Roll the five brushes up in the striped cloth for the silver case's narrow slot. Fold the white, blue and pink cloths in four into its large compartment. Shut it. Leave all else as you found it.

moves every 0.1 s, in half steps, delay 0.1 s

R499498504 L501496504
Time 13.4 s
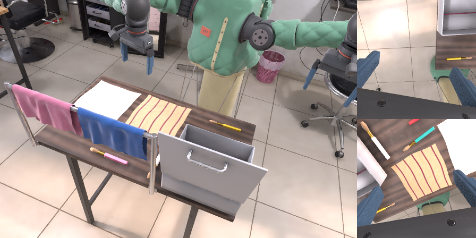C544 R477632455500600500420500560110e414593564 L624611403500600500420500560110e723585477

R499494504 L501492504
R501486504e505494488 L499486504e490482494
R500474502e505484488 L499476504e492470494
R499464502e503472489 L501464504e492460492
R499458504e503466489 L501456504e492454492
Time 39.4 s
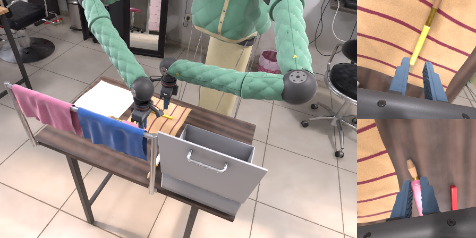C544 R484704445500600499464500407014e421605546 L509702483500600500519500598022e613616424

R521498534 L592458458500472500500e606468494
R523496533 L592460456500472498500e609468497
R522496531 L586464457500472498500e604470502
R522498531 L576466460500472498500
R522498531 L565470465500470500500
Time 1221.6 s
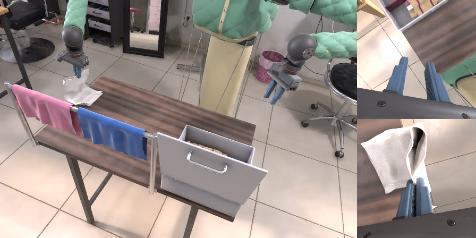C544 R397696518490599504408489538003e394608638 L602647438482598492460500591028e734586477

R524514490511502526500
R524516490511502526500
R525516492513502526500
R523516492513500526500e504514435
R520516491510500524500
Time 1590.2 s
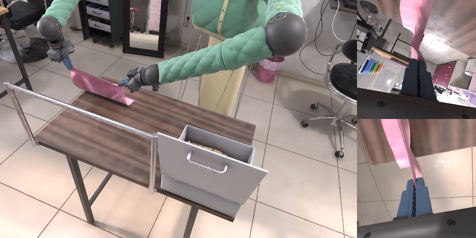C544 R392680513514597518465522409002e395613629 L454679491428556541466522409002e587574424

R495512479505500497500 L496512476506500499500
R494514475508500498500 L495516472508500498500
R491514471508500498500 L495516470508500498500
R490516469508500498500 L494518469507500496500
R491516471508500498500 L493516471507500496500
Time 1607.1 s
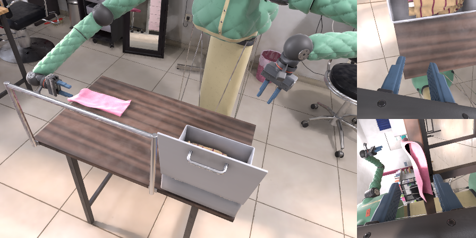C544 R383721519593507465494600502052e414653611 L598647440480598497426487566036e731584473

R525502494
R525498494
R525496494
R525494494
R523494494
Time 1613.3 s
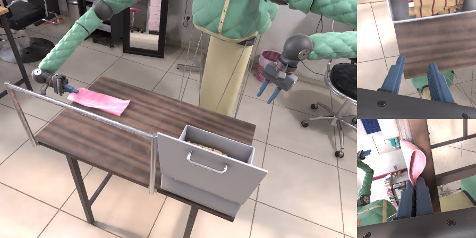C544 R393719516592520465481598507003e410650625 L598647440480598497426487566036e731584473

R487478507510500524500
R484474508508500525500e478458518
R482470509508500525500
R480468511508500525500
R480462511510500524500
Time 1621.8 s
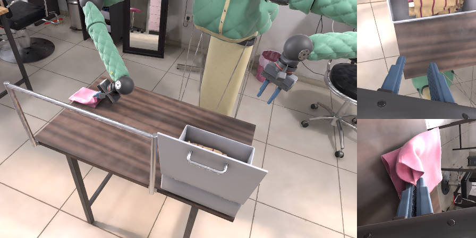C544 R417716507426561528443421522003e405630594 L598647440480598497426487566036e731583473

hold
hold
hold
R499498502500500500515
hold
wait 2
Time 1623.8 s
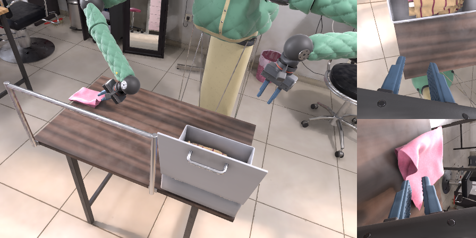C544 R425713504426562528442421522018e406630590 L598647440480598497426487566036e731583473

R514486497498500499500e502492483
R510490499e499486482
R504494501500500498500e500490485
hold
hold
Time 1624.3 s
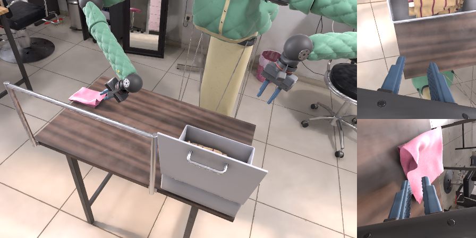C544 R428711503427563527441422523018e406628588 L598647440480598497426487566036e731584473

hold
R499490502497500497537
R499484502496500491500
R497480503495500487500
R493480506494500485500
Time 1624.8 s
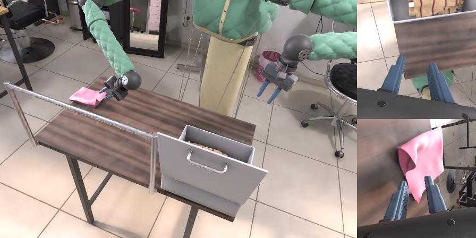C544 R428709503430566526438425524026e405627589 L598647440480598497426487566036e731584473

R491476506493500481500
R491472506493500479500
R487472507490500476500
R485474508489500474500
R480478509488500470500
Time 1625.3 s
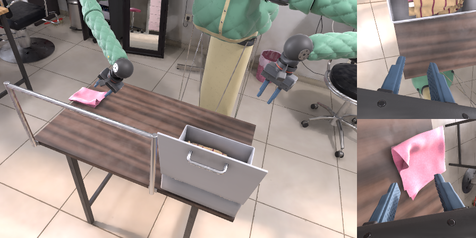C544 R425703504444581521425441529055e401623599 L598647440480598497426487566036e731584473

R476482512488500470500e485480553
R469484514488500468500
R467484515488500468500
R461486518488500468500
R459486519488500468500
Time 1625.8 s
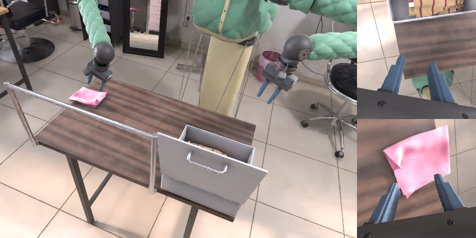C544 R418699507469594512412467533055e397618616 L598647440480598497426487566036e731584473

R455486518488500468500
R455490518486500469500
R457494519486500469500
R457496519488500468500
R463498516488500468500
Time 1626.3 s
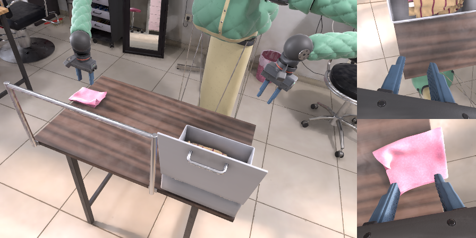C544 R407696511498600501406498535055e395615633 L598647440480598497426487566036e731584473

R461500516488500468500e503500526
R461502516488500470500e502498524
R461502516486500470500
R461504518486500469500
R461504518488500468500
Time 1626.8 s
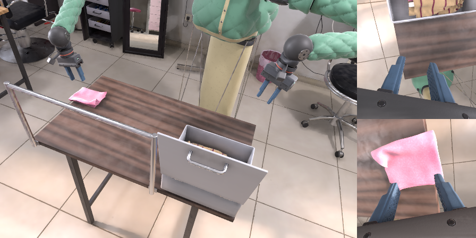C544 R396697515527596490410528534055e396614642 L598647440480598497426487566036e731584473

R463506516488500468500
R466508513488500468500
R466510513488500470500
R467514515488500470500
R465518515486500469500
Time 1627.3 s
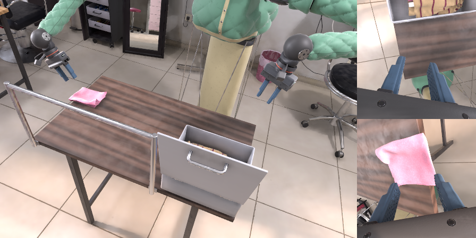C544 R386700518553583480423556529055e398619645 L598647440480598497426487566036e731584473

R465524517488500470500
R470528514488500470500
R476528510489500472500e511542456
R487528505490500476500e511538454
R493526504490500476500e513538453
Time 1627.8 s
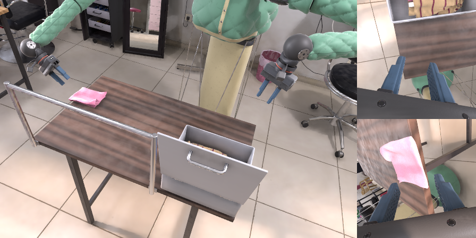C544 R378707521573563472441578522055e400628639 L598647440480598497426487566036e731584473

R500526502492500477500
R502526501493500481500
R506524500494500483500
R506522500494500485500
R506520500495500487500
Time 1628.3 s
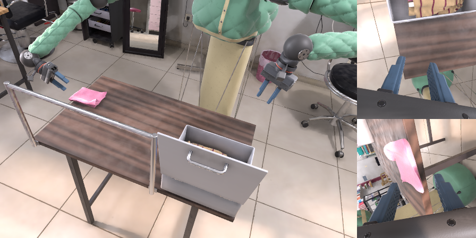C544 R378714521583546469457589516055e404637631 L598647440480598497426487566036e731584473

R506518499495500489500
R506514499496500491500
R504510501498500492500
R504504501
hold
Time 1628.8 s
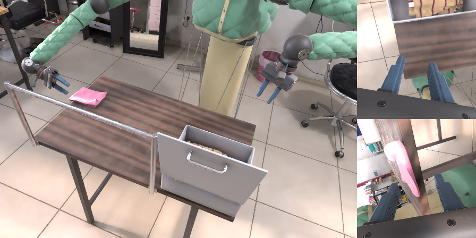C544 R379719521587537467465593513055e407643625 L598647440480598497426487566036e731584473

hold
hold
R506500500
R514502497
R523502492
R527502491
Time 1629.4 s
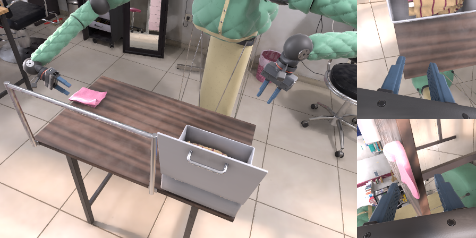C544 R381720520587537467465593513055e407643625 L598647440480598497426487566036e731584473

R527502491
R527500491
R529500491e502504493
R529500491e502502493
R527498491e502504493
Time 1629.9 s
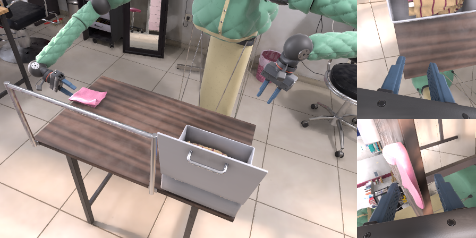C544 R388721517587537467465593513055e407644628 L598647440480598497426487566036e731584473

R525498492
R519498495
R516498496
hold
hold
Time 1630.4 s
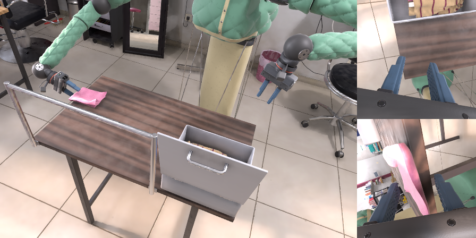C544 R394721515587537467465593513055e407645629 L598647440480598497426487566036e731584473

hold
R500496502498500500497
hold
hold
R500498502500500500497
hold
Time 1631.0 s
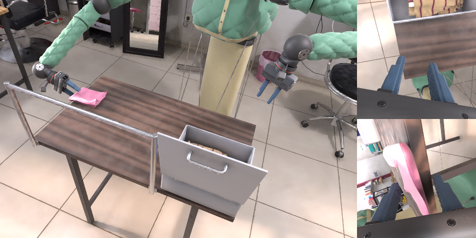C544 R394721515587537467465593513049e407645630 L598647440480598497426487566036e731584473

R500498502500500500497
hold
R502496501500500500497
hold
R500498502500500500497
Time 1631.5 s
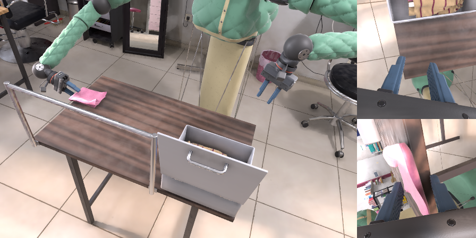C544 R394721515587537467465593513043e407645629 L598647440480598497426487566036e731584473

hold
R500498502500500500497
hold
R500496502500500500497
hold
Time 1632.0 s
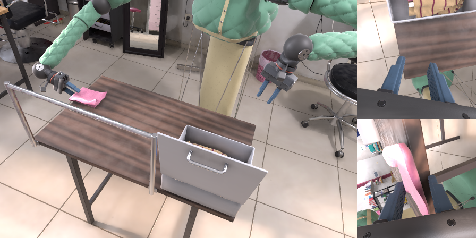C544 R394721515587537467465593513034e408645629 L598647440480598497426487566036e731584473

R500496502500500500497
hold
R500498502500500500497
hold
R500498502500500500497
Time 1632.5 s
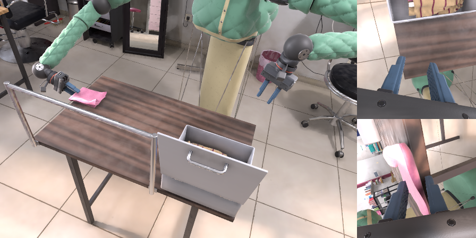C544 R394721515587537467465593513028e407645629 L598647440480598497426487566036e731584473

hold
R500498502498500500497
hold
R502496501500500500497
hold
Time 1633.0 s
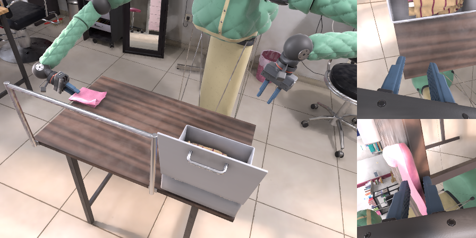C544 R394721515587537467465593513019e408645629 L598647440480598497426487566036e731584473

R500498502500500500497
hold
R500498502500500500497
hold
R500496502500500500497
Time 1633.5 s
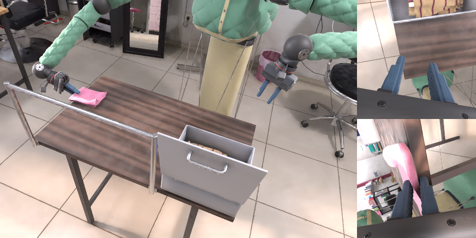C544 R394721515587537467465593513013e408645629 L598647440480598497426487566036e731584473

hold
R500496502500500500497
hold
R500498502500500500497
hold
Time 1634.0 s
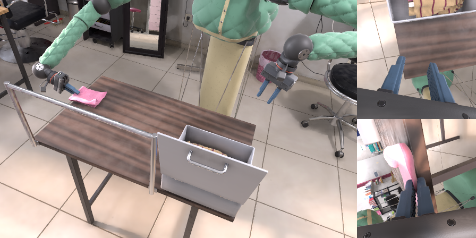C544 R394721515587537467465593513004e407645629 L598647440480598497426487566036e731584473

hold
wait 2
R501492504501500504507
R501484504502500508500
R499476502503500512500
R499470502504500516500
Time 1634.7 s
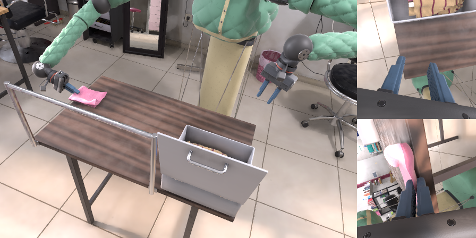C544 R394719515586539468463592514004e407643631 L598647440480598497426487566036e731584473

R500464502506500517500
R500460502507500519500e483462515
R500460502507500519500e483460513
R502462501507500521500
R506464499507500521500
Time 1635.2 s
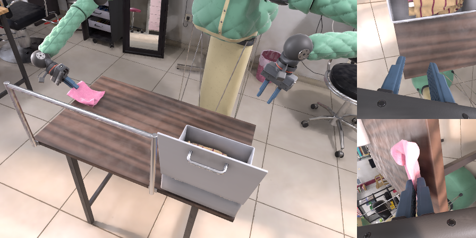C544 R394711515579554470449584519004e403634638 L598647440480598497426487566036e731584473

R508462500509500520500
R512462497507500519500
R514464497507500519500
R516462496507500521500
R516462496507500521500
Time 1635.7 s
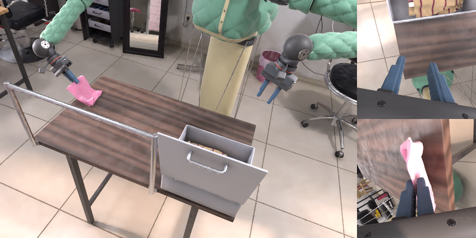C544 R396702514567570474435572524004e399625643 L598647440480598497426487566036e731584473

R519460495507500521500
R521460493509500518500
R522460490506500517500
R524462488506500517500e492478484
R524466488506500515500e493482479
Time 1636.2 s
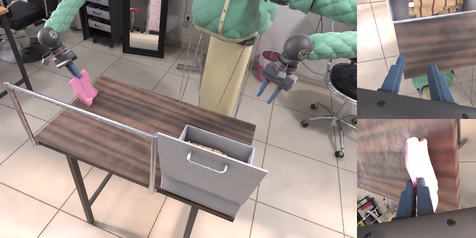C544 R401692512553582479423557529004e397618644 L598647440480598497426487566036e731584473

R520470489505500511500e495488479
R516478492504500507500
R511484493501500506500
R506490499
R502494501
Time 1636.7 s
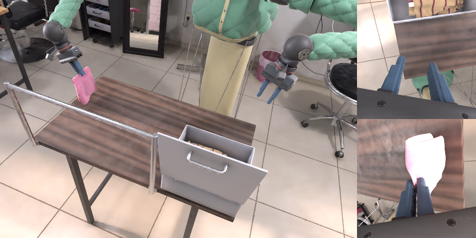C544 R406686509545588483418548531004e396614642 L598647440480598497426487566036e731583473

hold
hold
hold
hold
hold
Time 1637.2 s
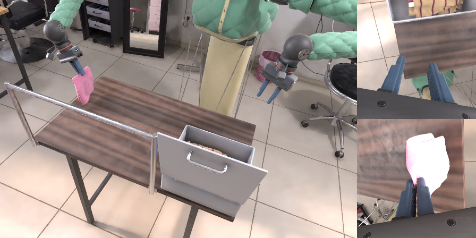C544 R406686509545588483418548531004e396614642 L598647440480598497426487566036e731583473

hold
hold
hold
hold
hold
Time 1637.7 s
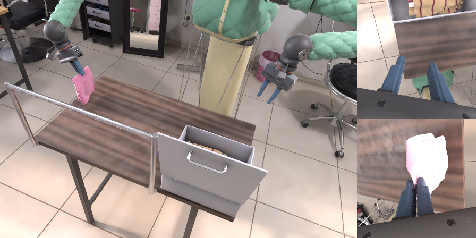C544 R406686509545588483418548531004e396614642 L598647440480598497426487566036e731583473

hold
hold
hold
hold
hold
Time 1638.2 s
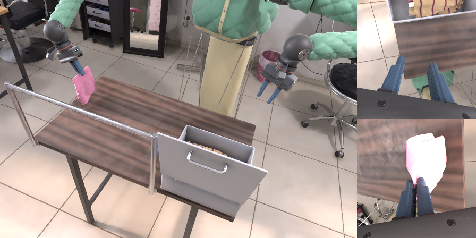C544 R406686509545588483418548531004e396614642 L598647440480598497426487566036e731583473

hold
hold
hold
hold
hold
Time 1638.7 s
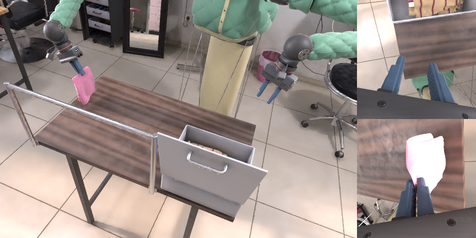C544 R406686509545588483418548531004e396614642 L598647440480598497426487566036e731583473

hold
hold
hold
R500496502
R505492497500500502500
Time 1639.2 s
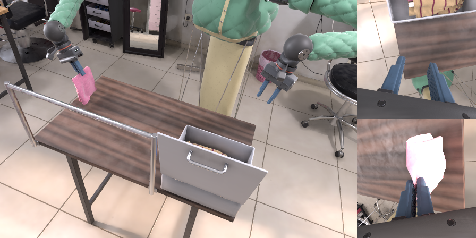C544 R406686509545588483418548531004e396614642 L598647440480598497426487566036e731583473

R511488493
R516484490
R518482489
R519480487
R521478484500500502500
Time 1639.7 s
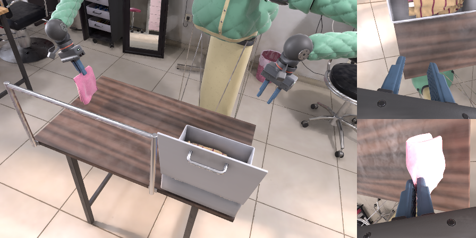C544 R409682506544588483417547531004e396613641 L598647440480598497426487566036e731583473

R524476481
R528474480
R529472478
R531472476500500502500
R534472473e496496460
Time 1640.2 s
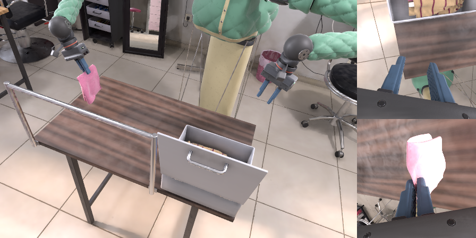C544 R416676500543589483417546531004e395613636 L598647440480598497426487566036e731583473

R536472472500500502500
R538472470500500502500
R542474469
R544474464
R546474463500500502500
